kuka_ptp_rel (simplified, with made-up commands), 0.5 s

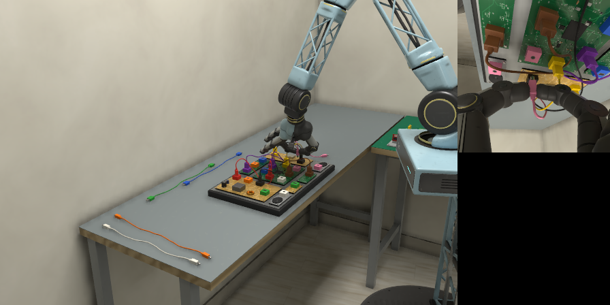R joints 28 29 24 133 -68 43 64, 512 -186 102, -4 -47 -88, 98 -17 5, 4, tips 0 -16 158, 30 126 155, 0 11 159, -30 126 155. Torso joints 496. Base. Camera 443 1474 739, 18 -92 -36, -98 -19 -3

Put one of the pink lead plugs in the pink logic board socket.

PTP_REL {A1 -0.88, A2 1.46, A3 -0.73, A4 -0.19, A5 -1.49, A6 -0.31, A7 1.88}
GRIP(0.0)
